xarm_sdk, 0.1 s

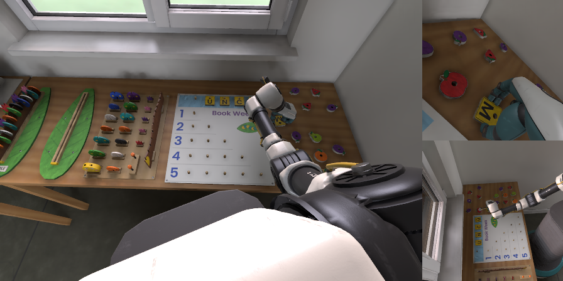R 425 -500 775, 0 0 -100, -21 -98 0, 41, tips 15 19 124, 24 75 125, 6 75 125, -10 40 63, -21 39 57. Base. Camera 56 -28 1497, 46 -18 -87, -36 -93 0
arm.set_servo_cartesian([424.5, -500.5, 774.5, -180.0, -0.1, -12.3])
arm.set_gripper_position(366)
arm.move_thumb(15.3, 18.6, 124.2)
arm.move_index(23.7, 75.0, 125.4)
arm.move_middle(6.1, 75.0, 125.1)
arm.move_ring(-10.0, 40.4, 63.1)
arm.move_little(-20.9, 38.9, 57.3)
base.move(0.0, 0.0, 0.0)

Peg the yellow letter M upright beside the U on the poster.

arm.set_servo_cartesian([424.2, -501.0, 781.1, -179.8, -0.1, -12.3])
arm.set_gripper_position(232)
arm.move_thumb(16.1, 33.9, 121.3)
arm.move_index(22.6, 66.0, 124.4)
arm.move_middle(6.3, 66.0, 123.1)
arm.move_ring(-10.0, 40.4, 61.2)
arm.move_little(-20.2, 39.8, 55.3)
base.move(0.1, 0.0, 0.0)
